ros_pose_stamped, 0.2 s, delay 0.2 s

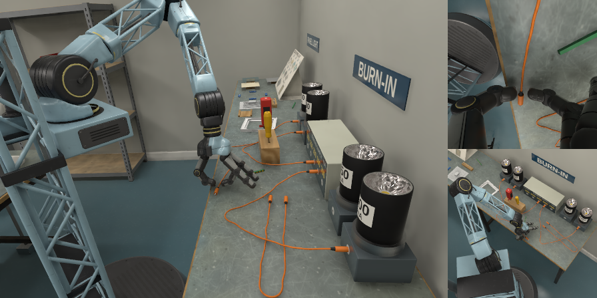R 370 -262 13, -12 -18 -98, 58 -81 8, 18, tips 0 -22 158, 30 124 157, 0 19 160, -30 122 159. Base. Camera -148 -926 547, 58 69 -43, 74 -67 -8
pose: {position: {x: 0.3702, y: -0.2617, z: 0.0130}, orientation: {x: 0.948, y: 0.299, z: -0.087, w: 0.067}}
gripper: {position: 0.0176}
thumb: {thumb_x: 0.0000, thumb_y: -0.0216, thumb_z: 0.1576}
index: {index_x: 0.0303, index_y: 0.1242, index_z: 0.1572}
middle: {middle_x: 0.0000, middle_y: 0.0193, middle_z: 0.1598}
ring: {ring_x: -0.0303, ring_y: 0.1223, ring_z: 0.1592}
base: {forward: 0.0000, left: 0.0000, turn_left: 0.000}

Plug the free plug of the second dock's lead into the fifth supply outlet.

pose: {position: {x: 0.3685, y: -0.2629, z: 0.0054}, orientation: {x: 0.948, y: 0.299, z: -0.087, w: 0.067}}
gripper: {position: 0.0173}
thumb: {thumb_x: 0.0000, thumb_y: -0.0214, thumb_z: 0.1573}
index: {index_x: 0.0303, index_y: 0.1245, index_z: 0.1569}
middle: {middle_x: 0.0000, middle_y: 0.0189, middle_z: 0.1598}
ring: {ring_x: -0.0303, ring_y: 0.1261, ring_z: 0.1555}
